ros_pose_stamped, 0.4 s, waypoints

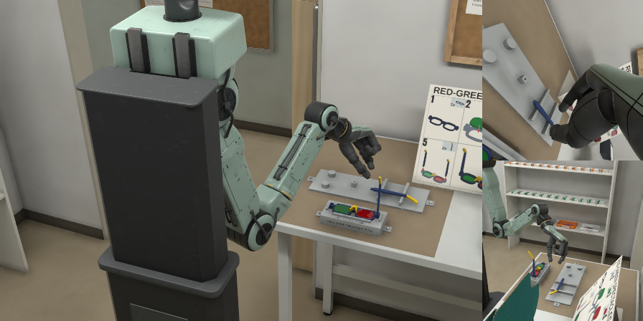R 583 -244 123, -2 -51 -86, 100 -4 0, 14, tips 19 33 149, 20 80 150, 8 53 88, -14 48 79. Base. Camera -936 -525 1078, 78 35 -52, 38 -92 -4
pose: {position: {x: 0.5826, y: -0.2445, z: 0.1232}, orientation: {x: 0.696, y: 0.667, z: -0.190, w: 0.184}}
gripper: {position: 0.0144}
thumb: {thumb_x: 0.0192, thumb_y: 0.0327, thumb_z: 0.1489}
index: {index_x: 0.0203, index_y: 0.0798, index_z: 0.1499}
middle: {middle_x: 0.0083, middle_y: 0.0526, middle_z: 0.0884}
ring: {ring_x: -0.0138, ring_y: 0.0484, ring_z: 0.0793}
base: {forward: 0.0000, left: 0.0000, turn_left: 0.000}

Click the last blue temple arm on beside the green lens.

pose: {position: {x: 0.6330, y: -0.2928, z: 0.1060}, orientation: {x: 0.721, y: 0.692, z: -0.012, w: 0.015}}
gripper: {position: 0.0142}
thumb: {thumb_x: 0.0193, thumb_y: 0.0328, thumb_z: 0.1489}
index: {index_x: 0.0199, index_y: 0.0796, index_z: 0.1493}
middle: {middle_x: 0.0083, middle_y: 0.0527, middle_z: 0.0896}
ring: {ring_x: -0.0138, ring_y: 0.0489, ring_z: 0.0794}
